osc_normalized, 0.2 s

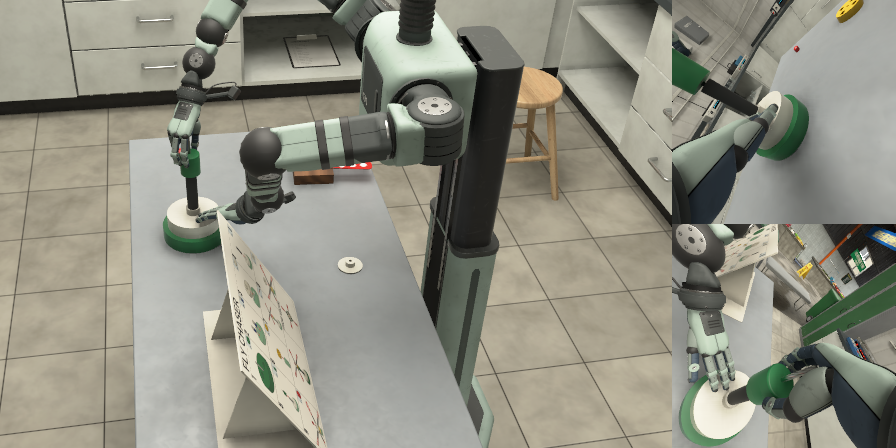R 483 -172 217, -3 2 -100, 55 83 0, 37, tips 11 17 104, 21 67 105, 4 65 105, -8 36 47. L 401 -88 46, 5 -5 -100, -67 74 -7, 25, tips 47 -87 62, 22 -120 82, 4 -130 85, -15 -121 82. Base. Camera 547 1464 1292, -19 -77 -61, -98 21 4

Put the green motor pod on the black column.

[-0.015, -0.003, -0.006, -0.008, 0.008, -0.634, 0.46, 0.000, 0.000, 0.000, 0.000, 0.000, 0.000, 0.000, 0.000, 0.000, 0.000, 0.000, 0.000, 0.000, -0.002, 0.000, 0.000, 0.000, 0.000, 0.75, 0.000, 0.000, 0.000, 0.000, 0.000, 0.000, -0.006, 0.001, 0.001, 0.000, 0.000, 0.000, 0.000, 0.000, 0.000]
